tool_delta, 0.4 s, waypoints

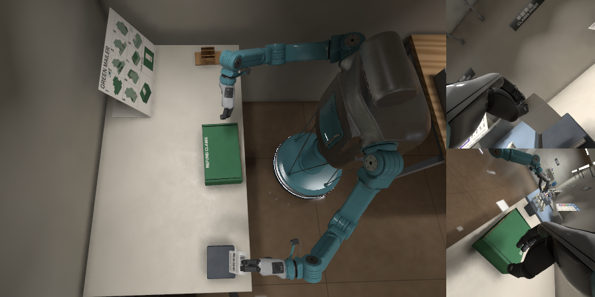R 33 1040 523, -21 98 -2, 5 -1 -100, 40, tips 15 20 125, 21 74 125, 4 74 125. L 106 1016 -85, -74 67 -2, 67 74 2, 0, tips 15 -42 123, 21 -53 124, 4 -55 124. Base. Camera 1218, 3 95 32, 100 -3 0

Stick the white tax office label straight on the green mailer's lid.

R499500501500500500501t500500500i500501500m499500500 L499500502500500500500t500494498i499505498m500501500 B502500500
